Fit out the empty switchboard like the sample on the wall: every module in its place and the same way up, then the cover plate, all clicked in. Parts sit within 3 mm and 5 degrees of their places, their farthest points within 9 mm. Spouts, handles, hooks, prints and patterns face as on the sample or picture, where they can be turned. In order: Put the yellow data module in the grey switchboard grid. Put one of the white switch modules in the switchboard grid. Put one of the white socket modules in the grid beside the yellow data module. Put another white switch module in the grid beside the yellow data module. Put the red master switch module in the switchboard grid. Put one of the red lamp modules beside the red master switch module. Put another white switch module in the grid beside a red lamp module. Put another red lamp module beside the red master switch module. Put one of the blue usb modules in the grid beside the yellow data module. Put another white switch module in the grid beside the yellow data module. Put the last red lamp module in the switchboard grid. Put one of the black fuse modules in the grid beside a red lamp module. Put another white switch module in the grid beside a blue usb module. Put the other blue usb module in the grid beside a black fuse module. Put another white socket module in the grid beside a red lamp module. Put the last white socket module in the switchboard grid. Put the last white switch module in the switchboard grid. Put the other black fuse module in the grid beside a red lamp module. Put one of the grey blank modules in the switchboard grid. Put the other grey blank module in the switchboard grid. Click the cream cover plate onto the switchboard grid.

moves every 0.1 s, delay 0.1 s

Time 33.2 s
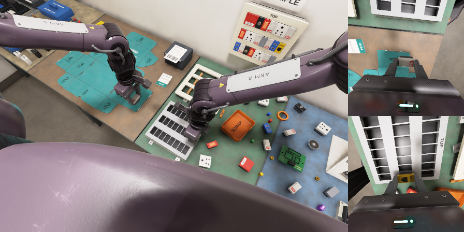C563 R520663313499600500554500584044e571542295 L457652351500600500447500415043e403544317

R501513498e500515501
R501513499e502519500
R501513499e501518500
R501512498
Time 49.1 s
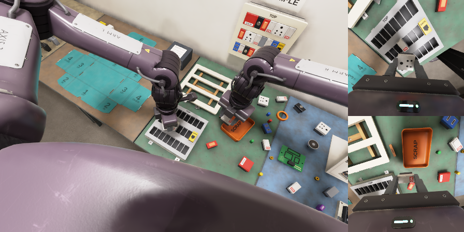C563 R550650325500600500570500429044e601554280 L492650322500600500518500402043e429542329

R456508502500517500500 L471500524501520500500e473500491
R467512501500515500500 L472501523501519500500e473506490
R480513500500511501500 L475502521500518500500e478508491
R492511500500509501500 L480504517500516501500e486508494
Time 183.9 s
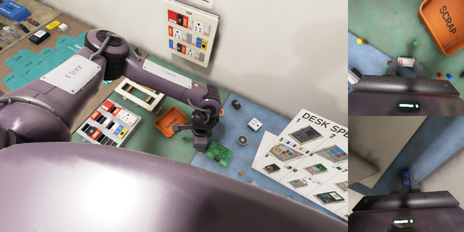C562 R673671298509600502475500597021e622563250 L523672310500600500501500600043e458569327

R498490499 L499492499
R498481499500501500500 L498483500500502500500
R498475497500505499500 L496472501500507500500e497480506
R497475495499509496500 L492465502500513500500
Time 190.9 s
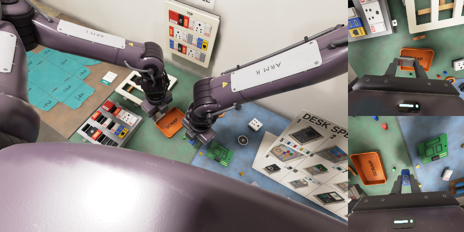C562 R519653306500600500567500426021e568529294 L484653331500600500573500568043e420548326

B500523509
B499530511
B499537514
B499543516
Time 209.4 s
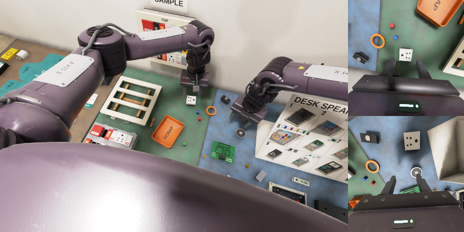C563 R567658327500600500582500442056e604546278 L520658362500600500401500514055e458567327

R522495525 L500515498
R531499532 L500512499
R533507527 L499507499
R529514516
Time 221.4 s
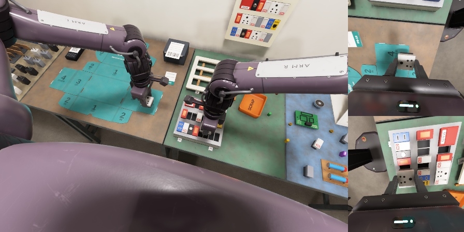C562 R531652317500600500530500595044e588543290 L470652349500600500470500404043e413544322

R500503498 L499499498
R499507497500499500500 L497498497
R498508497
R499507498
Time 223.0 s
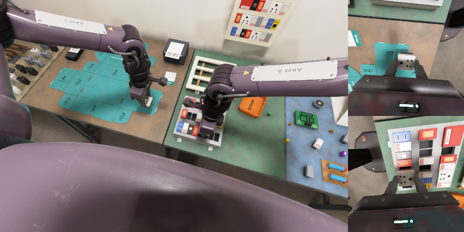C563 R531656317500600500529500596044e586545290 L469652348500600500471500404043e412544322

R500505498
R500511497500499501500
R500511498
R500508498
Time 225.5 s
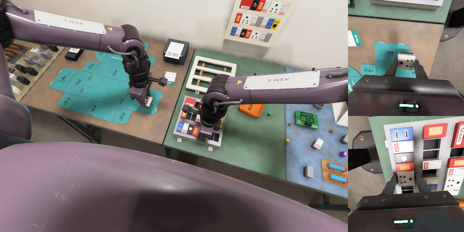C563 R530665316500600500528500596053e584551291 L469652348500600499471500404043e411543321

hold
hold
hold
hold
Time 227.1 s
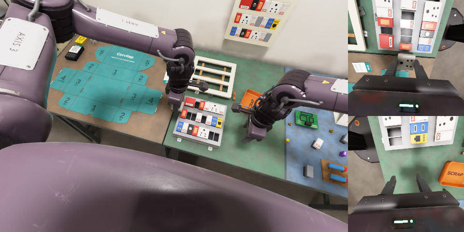C563 R572655311499600500528500596056e615544266 L506650340500600500471500404043e441546331

R528506495e511509483 L526514493
R514506497 L510512497
R505503499 L501507500
L498502500
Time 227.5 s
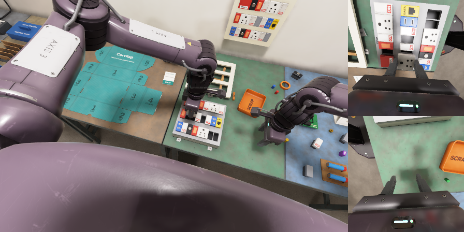C562 R584657309499600500528500596056e620547257 L518655338500600500471500404043e453551331

L498499499500499500500
hold
hold
hold
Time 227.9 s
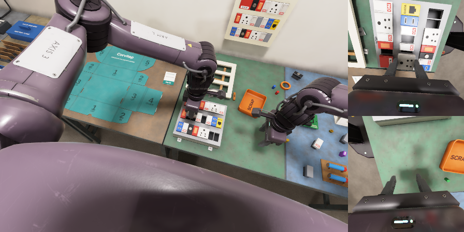C562 R586657309499600500528500596056e621547257 L519656338500600500472500404043e454551330

hold
R497499500 L498500500
R496499500 L497500501
R497499500
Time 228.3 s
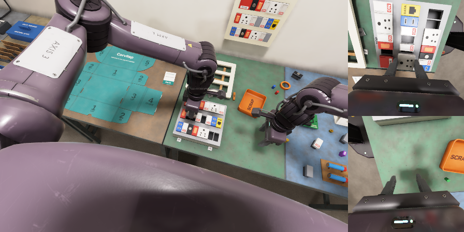C562 R586658309499600500528500596056e620547257 L518656338500600500471500404043e454551330

hold
hold
L499505498
L499510497
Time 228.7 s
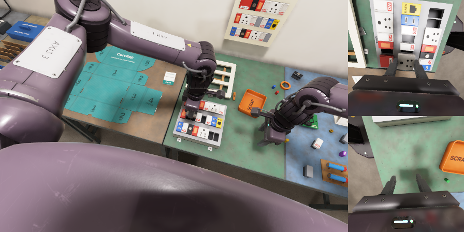C562 R585657309499600500528500596056e620547258 L518657338500600500471500404043e453551330

L498511498
L498508499
L499507499
L499506499
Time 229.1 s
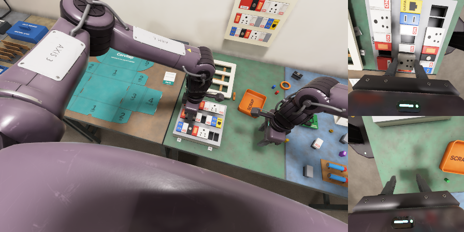C562 R585658309499600500528500596056e620547258 L518661338500600500472500404043e454554330

L499507499
L499509499
L499511499
L499514499
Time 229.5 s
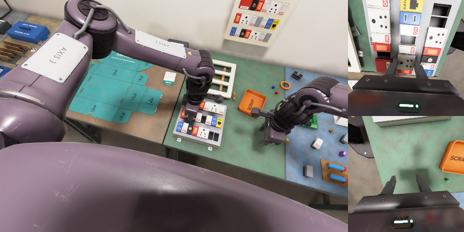C562 R585657309499600500528500596056e620547258 L518664338500600500472500404043e455556330

L499513499
L498515499
L498515499
L498512499
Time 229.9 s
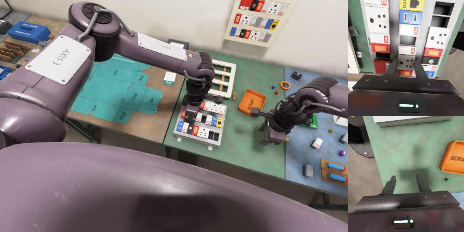C562 R585658310499600500528500596056e620547259 L519666339500600501472501404043e457557331

L499504499
L499497499
L499496499
hold
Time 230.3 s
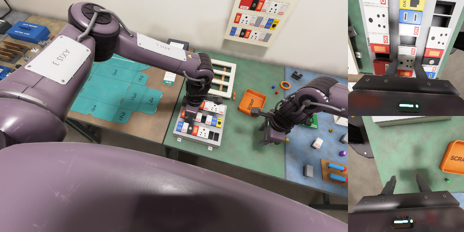C562 R585658309499600500528500596056e620547258 L518666338500600501471500404043e456557330

hold
hold
L499496499500500500512
hold
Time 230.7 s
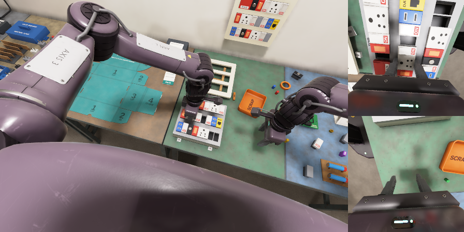C563 R585657309499600500528500596056e620547257 L518666337500600500472500404043e456557329

hold
hold
hold
hold
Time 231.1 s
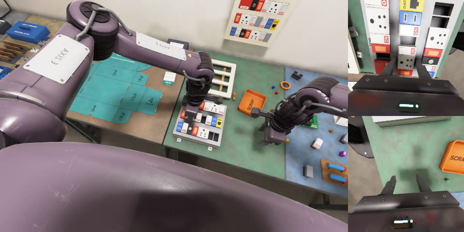C562 R585657309499600500528500596056e620547257 L518665338500600501472500404055e455556330

hold
hold
hold
hold
R505495499500502499500 L498491499
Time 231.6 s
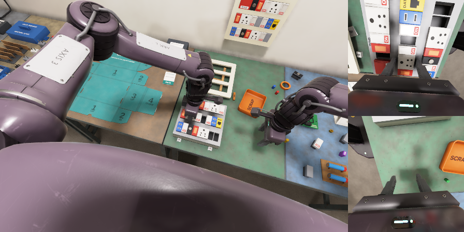C562 R585658309499600500528500596056e620547258 L518665338500600500472500404055e456557330

R513492499500504499500 L499483499
R527492498500506500500 L499480499
R541494497500508500500 L499484498
R549496498500509500500 L499490499
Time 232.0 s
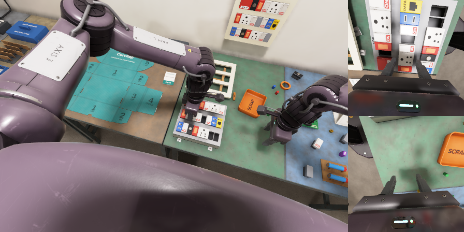C563 R592655309500600500534500594056e622546254 L518660338500600500471500404055e454553330

R551498498500509500500
R551499498500508500500
R550499498500508499500
R550498498500509499500e501499498
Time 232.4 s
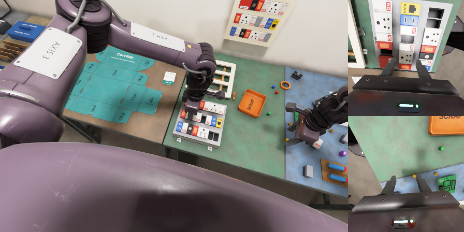C562 R611654308499600500545500590056e625546246 L518657338500600500472500404055e453552331

R550499498500509500500e499500503
R550501498501509500500e498503505
R549505498501509499500
R542513498500509499500
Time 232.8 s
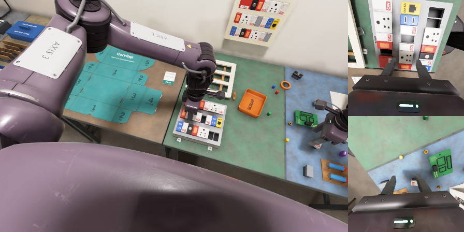C562 R637654308499600500558500582056e625545245 L518657338500600500472500404055e453552331

R532519498500509499500 L499500499
R517517500500507499500
R505512500500504499500
R500506499
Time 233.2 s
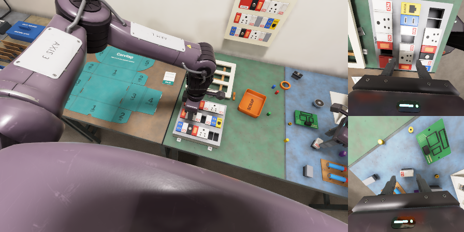C562 R652662307500600500568500574056e623551250 L518657338500600500472500404055e453552330

hold
hold
hold
hold
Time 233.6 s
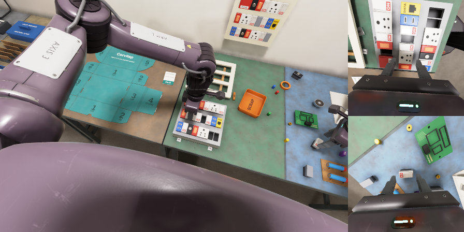C562 R652664307500600500568500573056e623552251 L518657338500600500472500404055e453552331

hold
R498507499
R498515499
R499516499500499500500
R499513500
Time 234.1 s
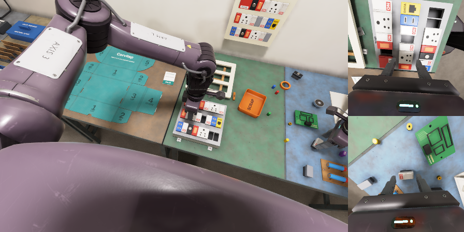C562 R652667307501600500568500573056e622554252 L518657338500600500471500404055e453552331

R499507499
hold
R498498499
hold
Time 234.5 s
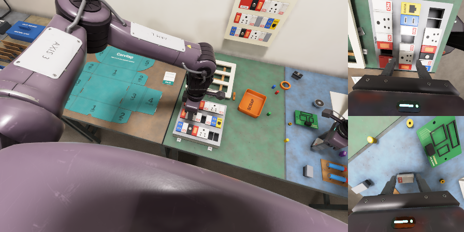C562 R652671307500600500568500574056e621557254 L518657337500600500471500404055e453552330

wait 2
R499499499500500500460
R498499499500500500460
R498499499500500500460
R499498499500500500460
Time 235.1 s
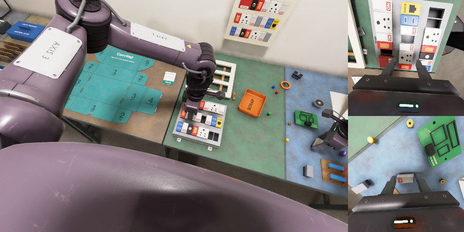C562 R652671308500600500568500574050e621557254 L518657338500600500472500404055e453552330

R499498499500500500490
R498498499500500500490
R498499499500500500490
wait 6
R499498498
hold
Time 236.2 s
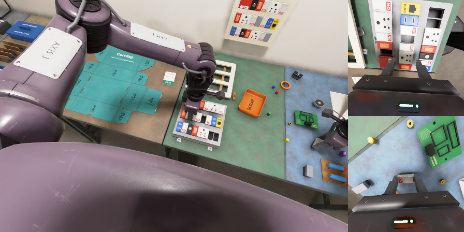C562 R652671308500600500568500574044e621557254 L518657338500600500472500404055e453552330

hold
hold
R498490499 L492496501
R498480499 L483492503
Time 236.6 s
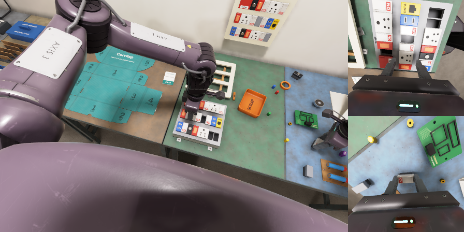C562 R652671307500600500568500574044e621557254 L518657338500600500471500404055e453552330

R494467499500498500500 L468492506
R486458499500495500500 L455495508e464489500
R473459500500494500500 L449497510
R462467501500493500500 L447498511
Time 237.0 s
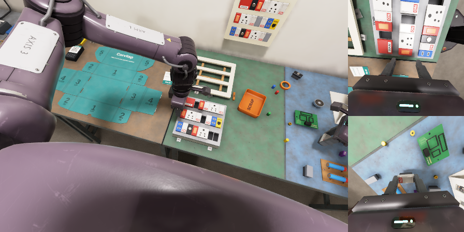C562 R648656308500600500564500577044e624549248 L502654341500600501472501404055e441548331

R454480501499494500500 L447500511
R449491502499495500500 L448501511
R447497503500495500500 L452502510
R447499503500495500500 L457504509
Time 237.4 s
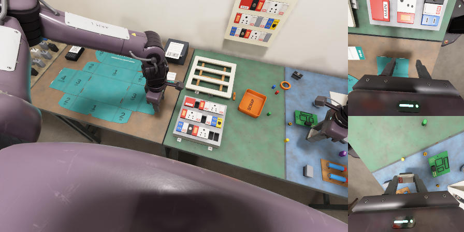C562 R628649309500600500557500582044e626544243 L480655346500600500471500404055e422546327

R446499502500495501500e494497516 L470505506
R446499502500495501500 L483506503500500500500
R447499503500495500500 L493504501
R448500502500495500500
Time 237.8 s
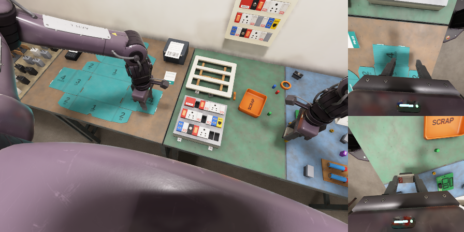C562 R608648310500600500551500586044e625542247 L470656349500600500471500404055e413546323

R448500502500495501500
R447499502500495501500
R447499503500495500500
R447500503500495500500
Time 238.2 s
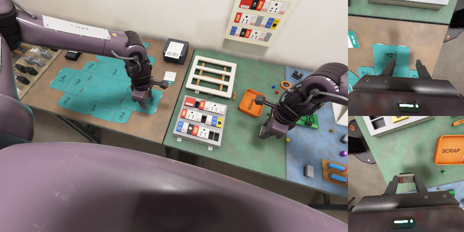C562 R582649312500600500544500590044e620543257 L469657349500600500471500404055e413546323

R447499503500495500500
R447499502501495500500e476502532
R448500502501495500500e471503533
R449503502500495501500e470506531
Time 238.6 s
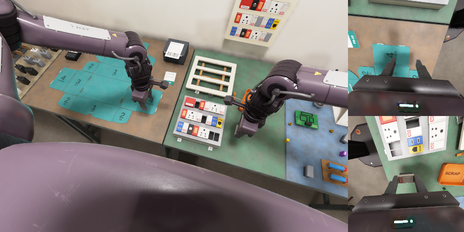C563 R559649313500600500537500593044e611545271 L469657349500600500471500404055e413546323

R454508502500495501500
R462512501500495500500
R476513500
R490512499500498500500
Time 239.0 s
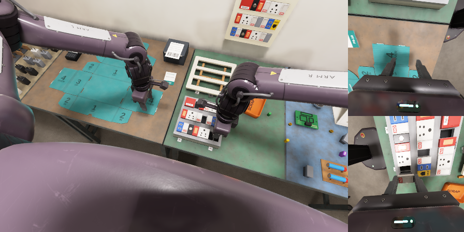C563 R540654314500600500530500596044e599549283 L470658348500600500471500404055e414546323

R498507499
hold
hold
hold
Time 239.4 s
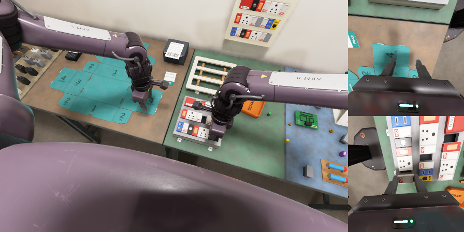C563 R538656314500600500529500596044e596551285 L469658348500600500471500404055e413546323

hold
R501499499
R502499499 L501499498
R503500499 L502499498
hold
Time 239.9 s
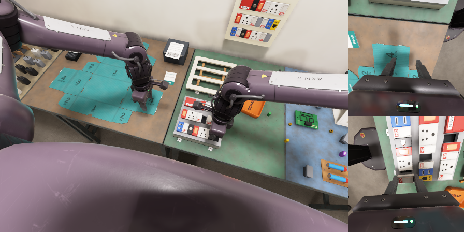C563 R539656314500600500529500596044e596551285 L470658348500600500471500404055e413546323

hold
hold
R500505498
R500511497
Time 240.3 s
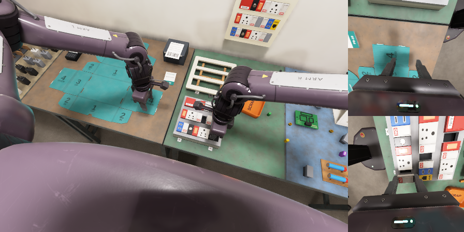C563 R539656315500600500529500596044e596551285 L470658348500600500471500404055e414546323

R500512498
R500509499
R500507499
R501506499
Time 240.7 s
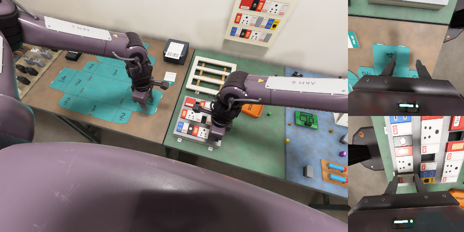C563 R539661314500600500528500596044e595554285 L470658348500600500471500404055e414546323

R501507499
R501509498
R501511498
R501513498
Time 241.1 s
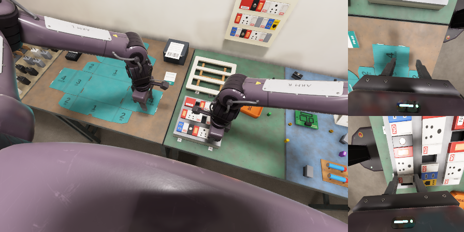C562 R539664315500600500529500596044e595556285 L470658348500600500471500404055e414546323

R501512498
R501514498
R501512498
R501510498
